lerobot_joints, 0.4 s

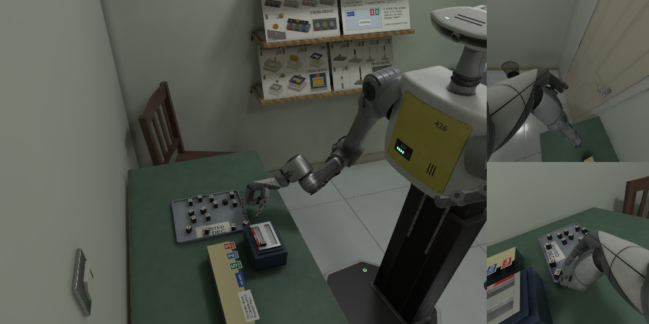R joints -10 23 -24 124 -19 -61 102, 524 -252 53, 55 45 -71, 63 -78 0, 13, tips 15 30 134, 17 71 135, 6 47 80, -11 43 71. L joints 16 126 15 113 -83 76 -45, 500 379 584, 68 -32 -66, -19 -94 27, 104, tips 9 10 133, 25 -112 135, 6 -113 135, -11 -113 131. Torso joints 764. Base. Camera 888 542 939, -31 -73 -61, -92 39 0
{"right_j1.pos": -10.1, "right_j2.pos": 22.5, "right_j3.pos": -24.3, "right_j4.pos": 124.0, "right_j5.pos": -18.7, "right_j6.pos": -60.7, "right_j7.pos": 102.1, "right_grip.pos": 12, "right_thumb_x.pos": 15.2, "right_thumb_y.pos": 29.8, "right_thumb_z.pos": 134.0, "right_index_x.pos": 17.3, "right_index_y.pos": 70.7, "right_index_z.pos": 135.1, "right_middle_x.pos": 6.3, "right_middle_y.pos": 47.0, "right_middle_z.pos": 80.2, "right_ring_x.pos": -10.7, "right_ring_y.pos": 43.2, "right_ring_z.pos": 71.0, "left_j1.pos": 16.1, "left_j2.pos": 126.2, "left_j3.pos": 15.4, "left_j4.pos": 113.0, "left_j5.pos": -82.9, "left_j6.pos": 76.1, "left_j7.pos": -45.4, "left_grip.pos": 100, "left_thumb_x.pos": 8.8, "left_thumb_y.pos": 9.9, "left_thumb_z.pos": 133.1, "left_index_x.pos": 24.9, "left_index_y.pos": -112.5, "left_index_z.pos": 134.8, "left_middle_x.pos": 6.5, "left_middle_y.pos": -112.5, "left_middle_z.pos": 135.3, "left_ring_x.pos": -11.4, "left_ring_y.pos": -113.3, "left_ring_z.pos": 131.3, "t1.pos": 764.2, "forward.pos": 0.0, "left.pos": 0.0, "turn_left.pos": 0.0}

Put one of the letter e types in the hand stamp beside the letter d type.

{"right_j1.pos": -7.3, "right_j2.pos": 20.5, "right_j3.pos": -25.5, "right_j4.pos": 118.6, "right_j5.pos": -20.5, "right_j6.pos": -58.9, "right_j7.pos": 103.4, "right_grip.pos": 12, "right_thumb_x.pos": 14.9, "right_thumb_y.pos": 29.4, "right_thumb_z.pos": 134.0, "right_index_x.pos": 17.2, "right_index_y.pos": 70.9, "right_index_z.pos": 135.1, "right_middle_x.pos": 6.2, "right_middle_y.pos": 47.0, "right_middle_z.pos": 80.7, "right_ring_x.pos": -10.7, "right_ring_y.pos": 43.2, "right_ring_z.pos": 70.6, "left_j1.pos": 16.3, "left_j2.pos": 126.1, "left_j3.pos": 15.4, "left_j4.pos": 113.0, "left_j5.pos": -82.9, "left_j6.pos": 76.3, "left_j7.pos": -45.4, "left_grip.pos": 100, "left_thumb_x.pos": 8.8, "left_thumb_y.pos": 9.9, "left_thumb_z.pos": 133.1, "left_index_x.pos": 24.9, "left_index_y.pos": -112.5, "left_index_z.pos": 134.8, "left_middle_x.pos": 6.5, "left_middle_y.pos": -112.5, "left_middle_z.pos": 135.3, "left_ring_x.pos": -11.4, "left_ring_y.pos": -113.3, "left_ring_z.pos": 131.3, "t1.pos": 763.9, "forward.pos": 0.0, "left.pos": 0.1, "turn_left.pos": 0.0}
